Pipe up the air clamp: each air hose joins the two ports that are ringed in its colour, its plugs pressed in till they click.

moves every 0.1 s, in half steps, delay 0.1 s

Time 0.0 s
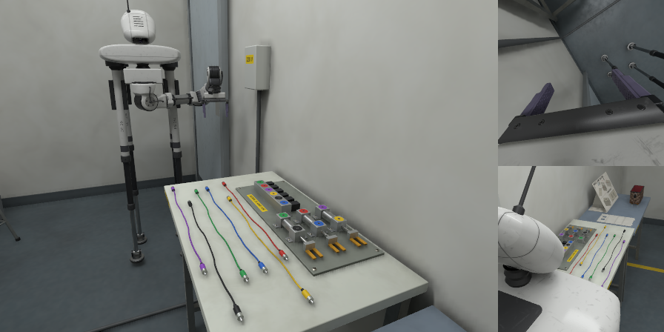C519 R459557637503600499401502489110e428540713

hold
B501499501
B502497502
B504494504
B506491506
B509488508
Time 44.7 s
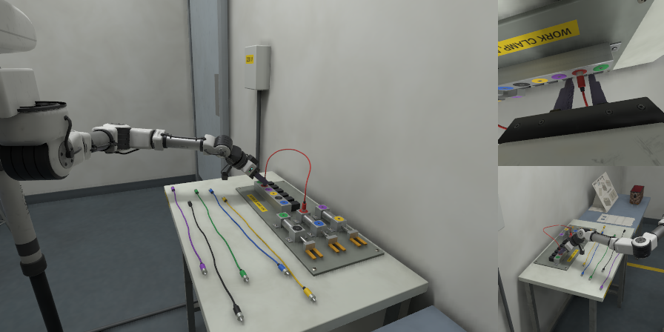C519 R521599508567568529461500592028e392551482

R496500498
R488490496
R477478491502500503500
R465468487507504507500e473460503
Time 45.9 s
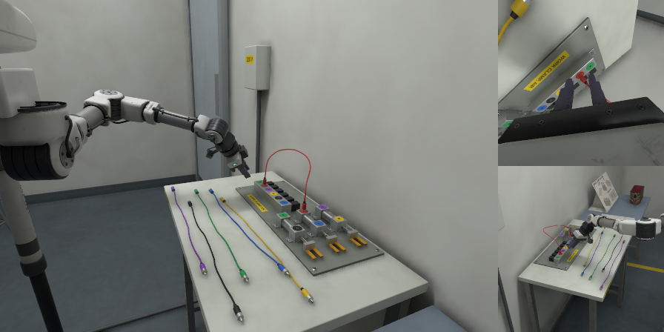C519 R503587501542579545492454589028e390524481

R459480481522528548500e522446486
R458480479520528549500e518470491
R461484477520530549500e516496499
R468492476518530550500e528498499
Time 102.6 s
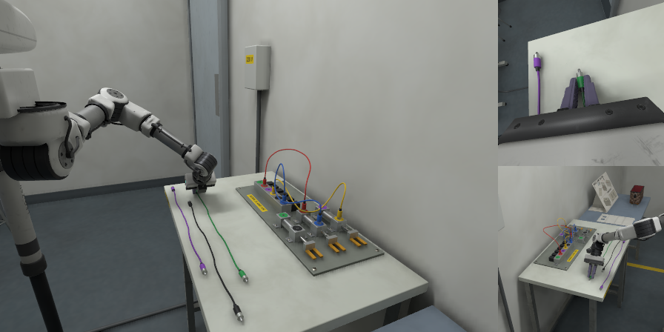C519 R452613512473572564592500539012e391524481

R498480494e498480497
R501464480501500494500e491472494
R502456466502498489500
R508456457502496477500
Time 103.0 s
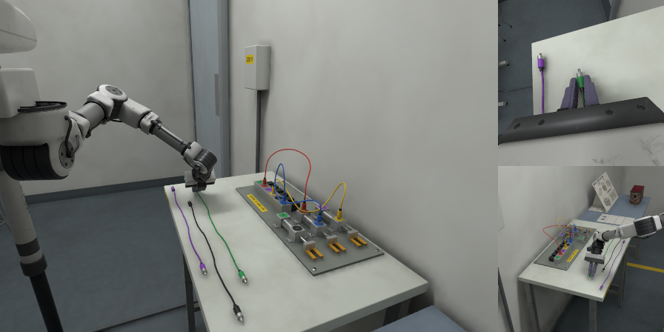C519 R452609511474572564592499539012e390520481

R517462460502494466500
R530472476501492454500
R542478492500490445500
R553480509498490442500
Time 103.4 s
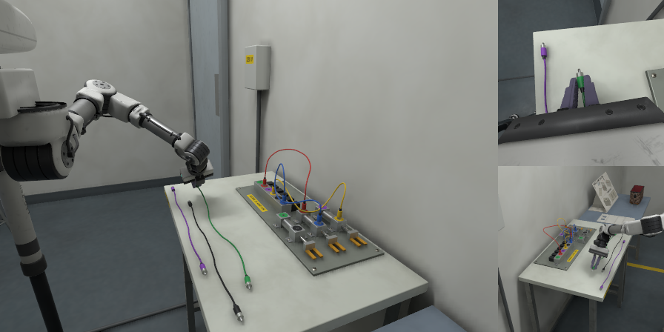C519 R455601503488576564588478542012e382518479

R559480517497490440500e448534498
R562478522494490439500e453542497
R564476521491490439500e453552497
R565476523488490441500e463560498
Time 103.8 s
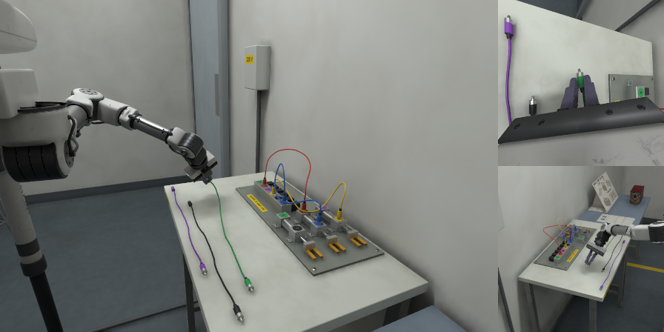C519 R466597505516577562569446549012e372525479

R565474523486490442500e467566497
R567474523482492443500e476570496
R570472524477492443500e488572496
R572474523472492446500e501570497
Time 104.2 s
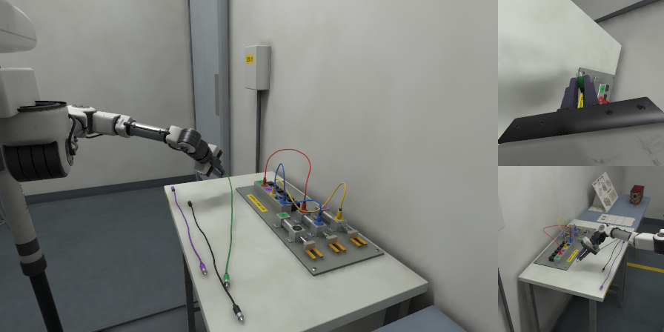C519 R480592510542571557539429559012e366537478

R573474522469494451500e509562499
R573478522462494456500e525552503
R573478522456496462500e538534507
R571484518450496470500
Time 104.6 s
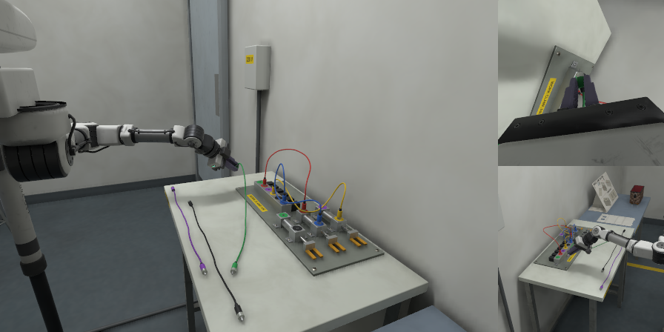C519 R494586515563563544511436576012e368550478

R569492515446496480500
R562506508443496489500
R553520501442498495500
R544532498448498500500
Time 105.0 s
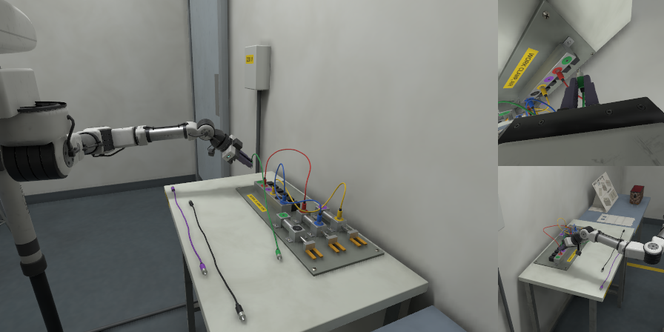C519 R508585518573565522500468595012e379554481

R534536494459498503500
R524536494473498503500
R514528496485498503500
R506520498
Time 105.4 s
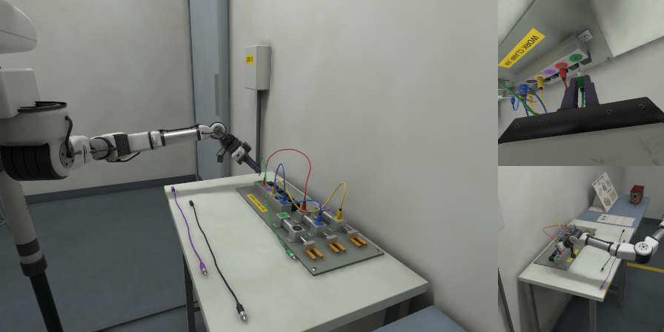C519 R516591518572569503499498600012e391559481

R503510501e503498501
R500506500500500500500e501496502
hold
hold
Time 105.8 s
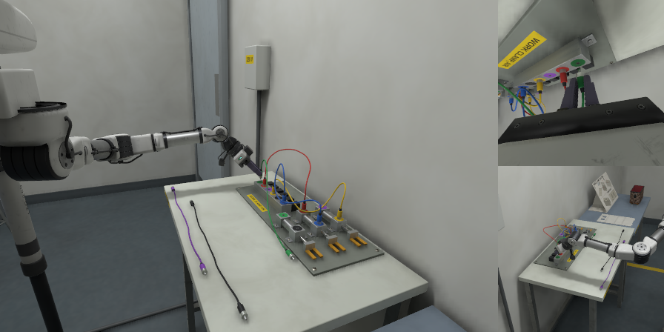C519 R517594518572570501498500600012e392559480

R500500500
hold
hold
hold
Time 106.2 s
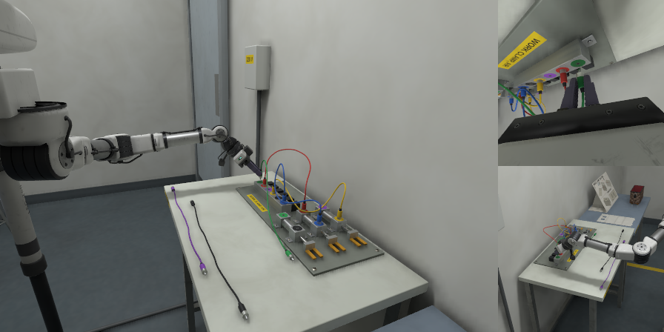C519 R517594518572570501498500600012e392559480

hold
hold
hold
hold
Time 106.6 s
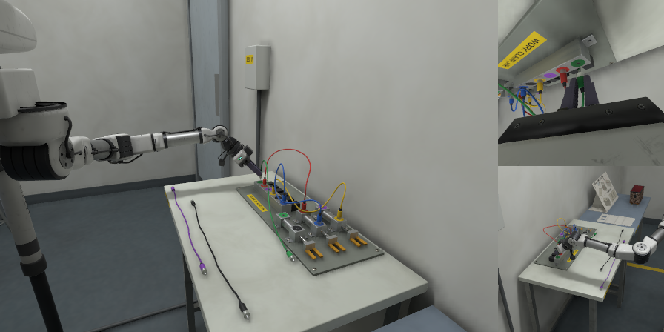C519 R517594518572570501498500600012e392559480

hold
hold
R500504500499500498500
R500508500
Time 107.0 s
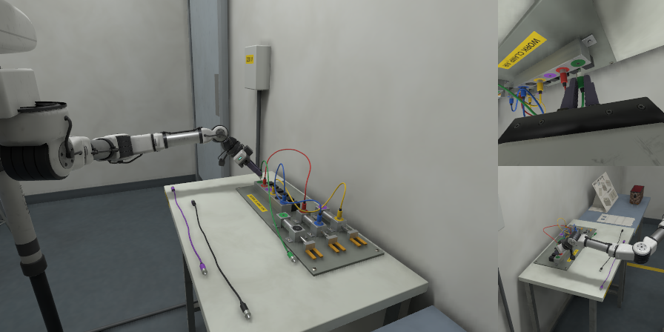C519 R517594518572570501498500600012e392559480

R498514501499502498500
R499518498
R499522498
R500522500
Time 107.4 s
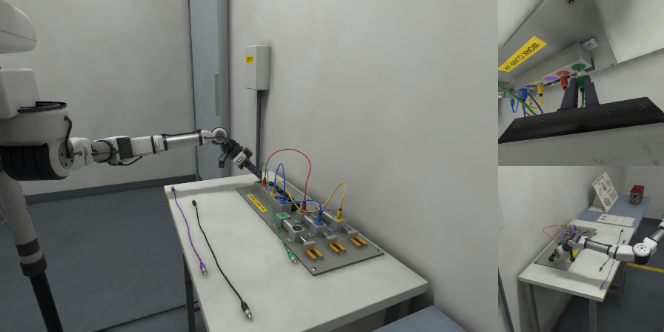C519 R517597518572569500499501600012e392562480

R500526500500500500500
R502530499
R502534499
R502534499
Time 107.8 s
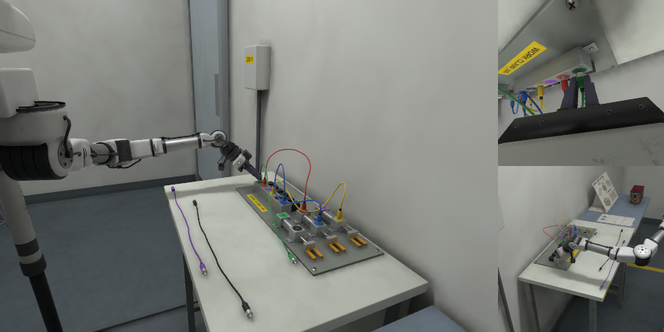C519 R517598518574567501499500600012e392564479

R502524499
R502506499
R502500499e505486504
R502496499e505486504
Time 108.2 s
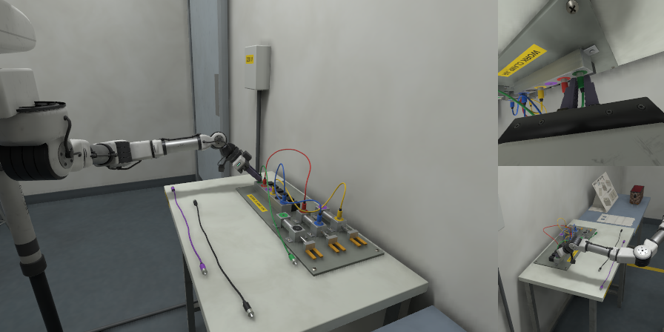C519 R517600518574568501499500600012e392565479

Re504492502
hold
hold
hold
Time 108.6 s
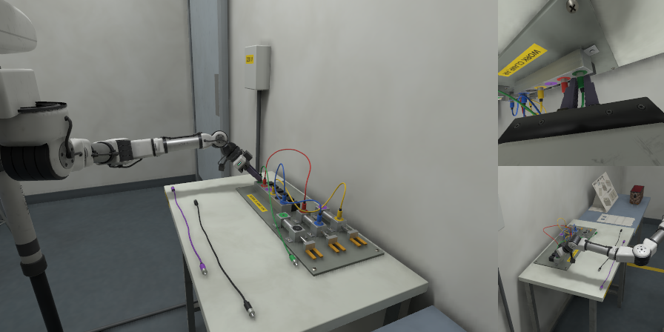C519 R517600518572569500499501600012e392563480

hold
hold
hold
hold
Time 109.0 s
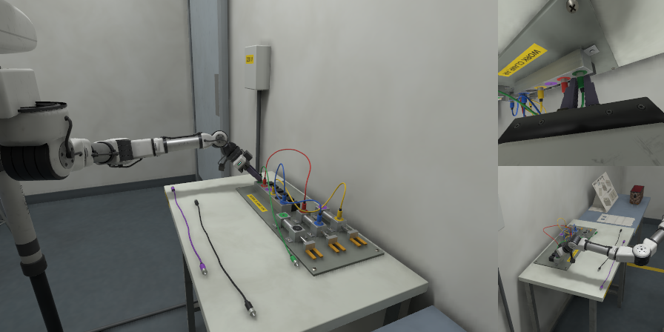C519 R517600518572569500499501600012e392563480

hold
hold
hold
hold
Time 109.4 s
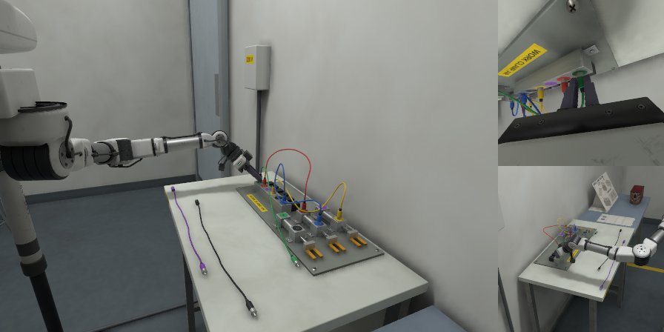C519 R517599518572569500499501600012e392563480

hold
hold
hold
hold
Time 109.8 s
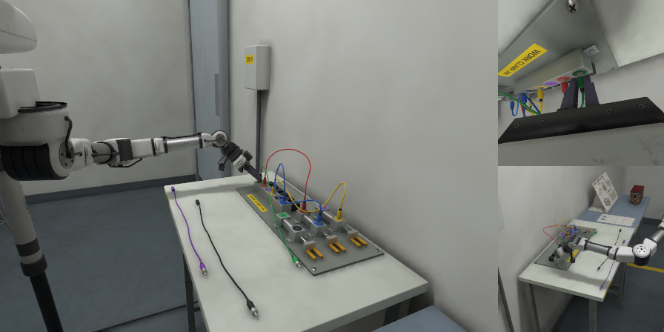C519 R517599518572569500499501600012e392563480

hold
R500496500499500498516
hold
hold
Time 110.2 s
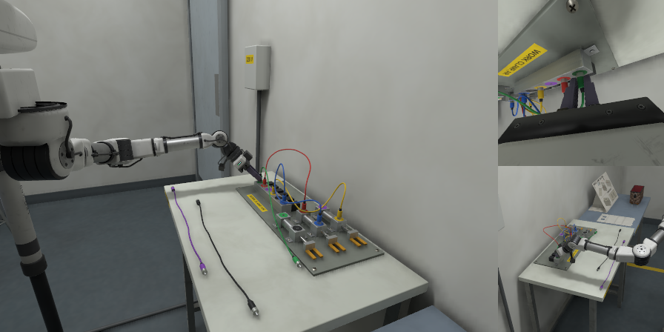C519 R517599518572569500499501600012e392563480

hold
hold
hold
R494498499
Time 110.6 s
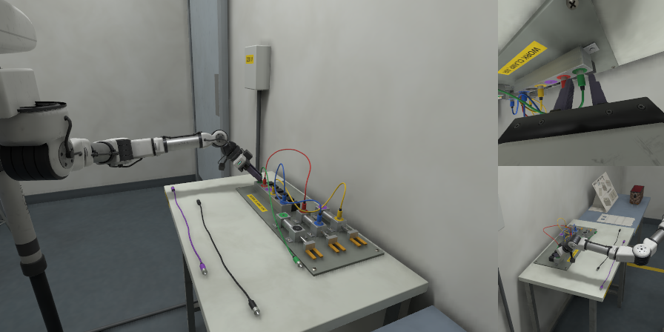C519 R517599518573569500499501600028e392563480

R486488500
R469468501
R454446499496498500500e457476504
R447434491489494505500e454460506
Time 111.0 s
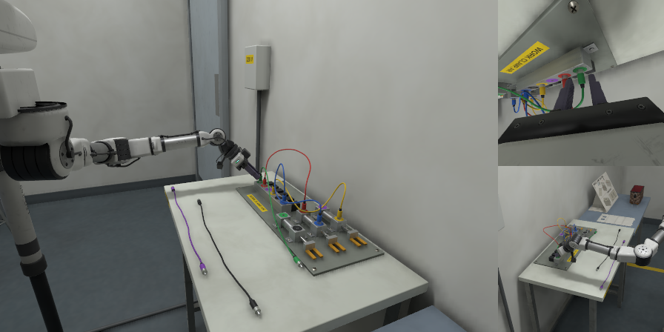C519 R514596517573569500499501600028e389562480

R449432476478490510500e460458504
R461444451467486515500e472458504
R474464426457480518500e483464504
R486480404452476522500e492470503
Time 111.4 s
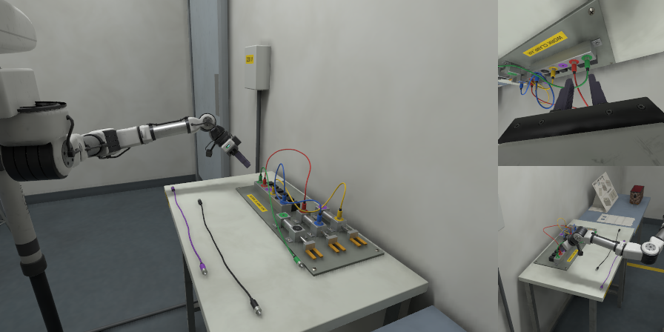C519 R504583513569572495492515599028e381554481

R492490391451472524500e499472503
R494494385452472526500e505470504
R494496380454470528500e505470504
R498496382455468529500e512470504
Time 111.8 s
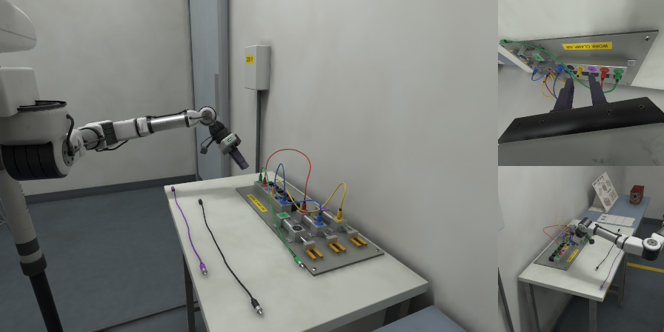C519 R502580491559578482469543585028e380548481

R506500384457468530500e529472505
R521506389460466531500e544478505
R536514393461466532500
R547516396461464532500e576484503
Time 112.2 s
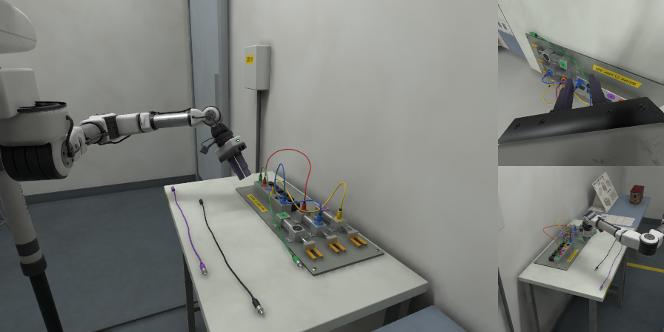C519 R503581468548582470442556559028e385542482

R557522397460464533500e585488500
R561522399460464533500e592494495
R561522399462466534500
R559522400463466536500
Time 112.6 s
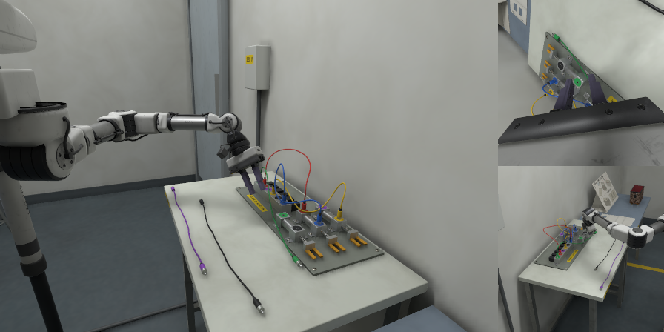C519 R514584446538582457418552525028e402540482

R560520402465468537500e591510479
R556524406465468537500e592514474
R551526412466470539500e586514471
R542534428470474538500e571524470
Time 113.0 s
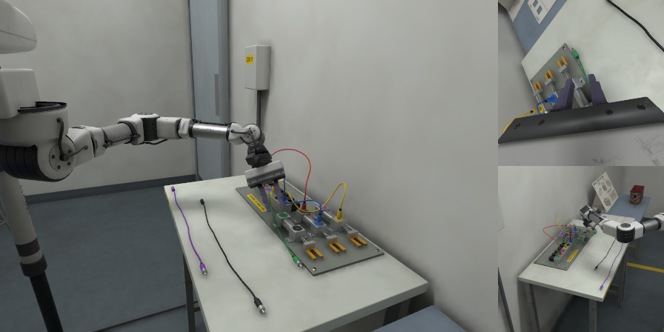C519 R527589426529578444405531494028e421542478

R531544444477478534500
R519546464481484526500
R508548483489490516500
R502536496494494509500
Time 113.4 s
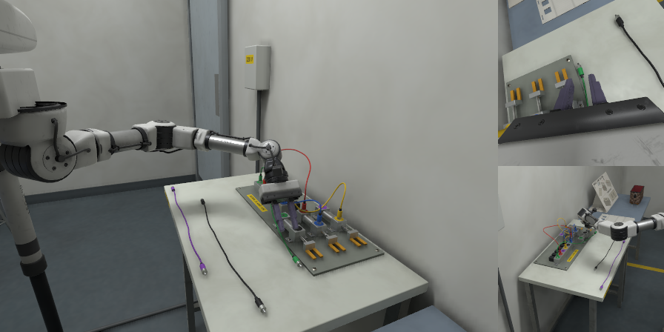C519 R533597414520573434403504475028e434547472

R500520500
R500508500
hold
hold
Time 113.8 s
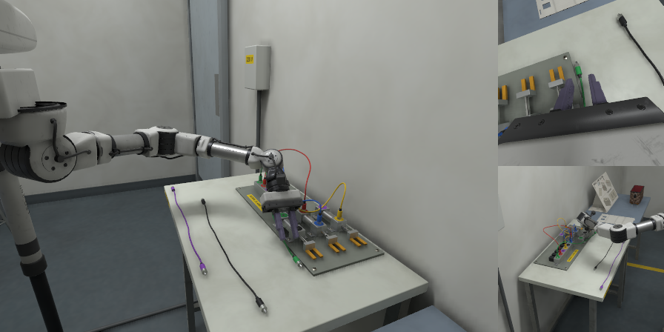C519 R534602413519572433404500472028e435551471

hold
hold
hold
hold
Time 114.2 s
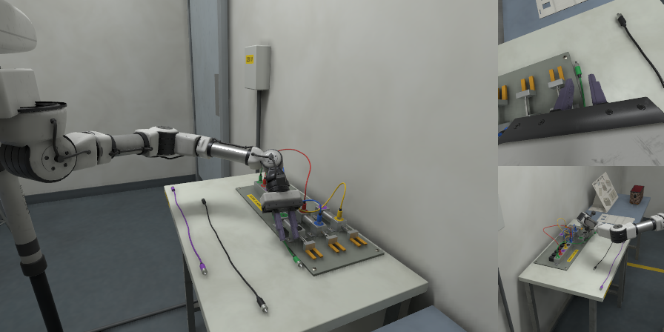C519 R534603413519572433404500472028e435551471

hold
hold
hold
hold
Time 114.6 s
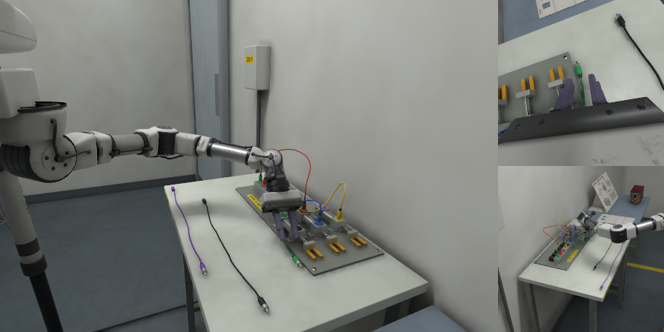C519 R534602413519572433404500472028e435551471

hold
hold
hold
hold
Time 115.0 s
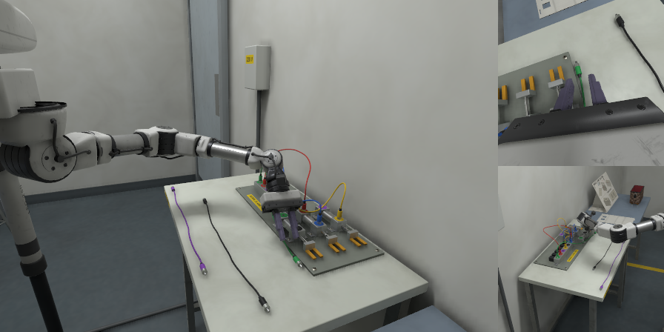C519 R534602413519572433404500472028e435551472

hold
hold
hold
hold
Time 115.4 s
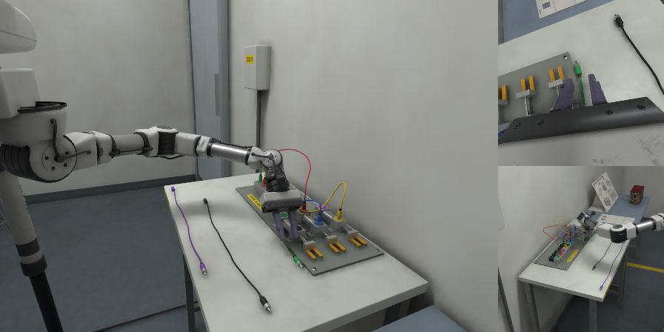C519 R534602413519572433404500472028e435551472

hold
hold
hold
hold
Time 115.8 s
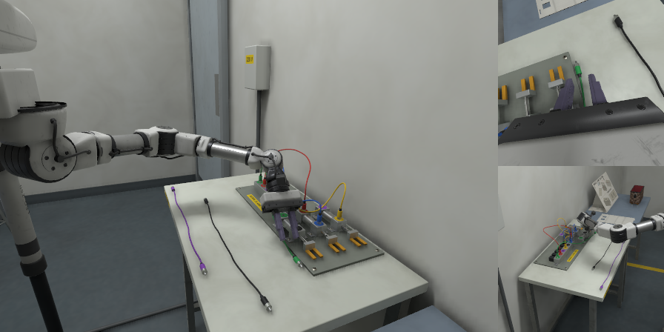C519 R534602413519572433404500472028e435551472

hold
hold
hold
hold
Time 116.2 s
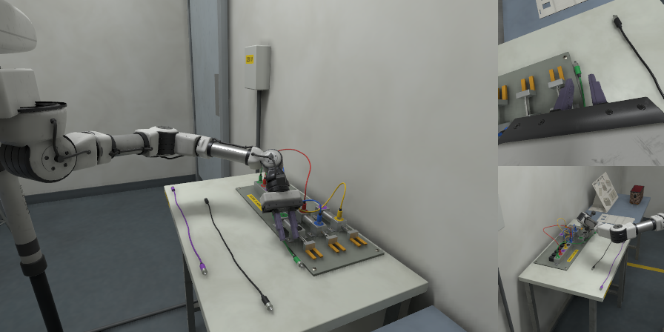C519 R534602413519572433404500472028e435551472

hold
hold
hold
hold
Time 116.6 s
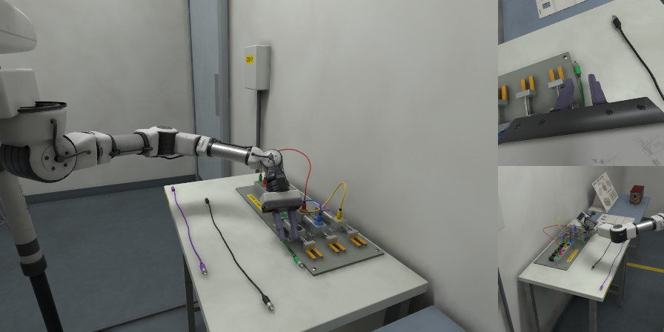C519 R534602413519572433404500472028e435551472

hold
hold
hold
hold
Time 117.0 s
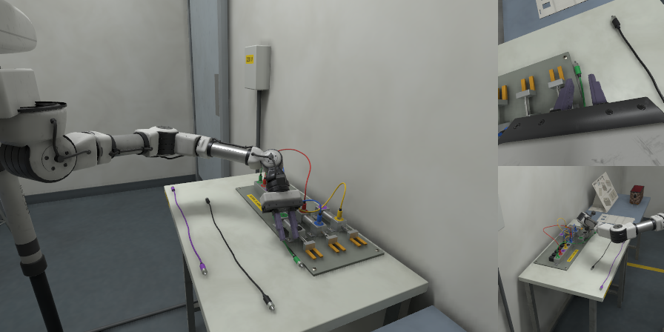C519 R534602413519572433404500472028e435551472

hold
hold
hold
hold
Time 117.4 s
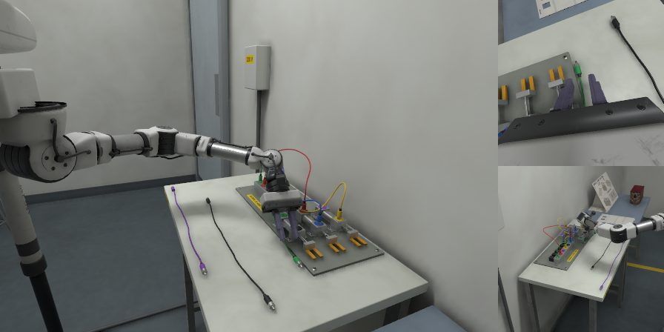C519 R534602413519572433404500472028e435551472

hold
hold
hold
hold
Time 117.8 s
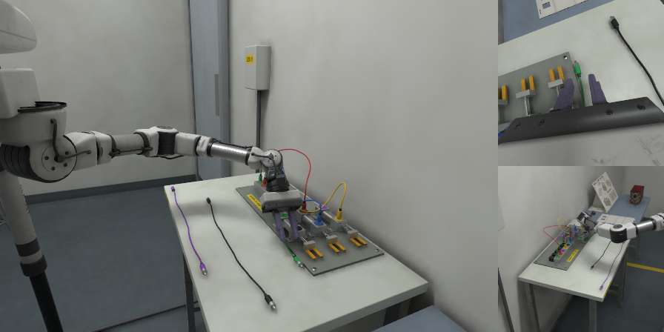C519 R534602413519572433404500472028e435551472

hold
hold
hold
hold
